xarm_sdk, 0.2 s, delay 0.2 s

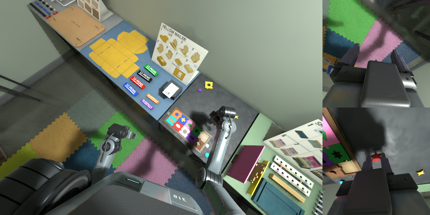R 469 -290 47, 0 -1 -100, 89 -46 1, 28. L 200 250 58, 0 0 -100, 0 -100 0, 94. Base. Camera 210 15 834, 30 9 -95, 29 -96 0
right.set_servo_cartesian([469.2, -290.3, 47.5, 179.7, 0.4, 62.9])
right.set_gripper_position(254)
left.set_servo_cartesian([199.6, 250.3, 58.5, 180.0, 0.1, 0.0])
left.set_gripper_position(850)
base.move(0.0, 0.0, 0.0)

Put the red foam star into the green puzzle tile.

right.set_servo_cartesian([399.1, -236.9, 46.9, 179.9, 0.0, 63.7])
right.set_gripper_position(166)
left.set_servo_cartesian([199.8, 250.2, 58.5, 180.0, 0.0, 0.0])
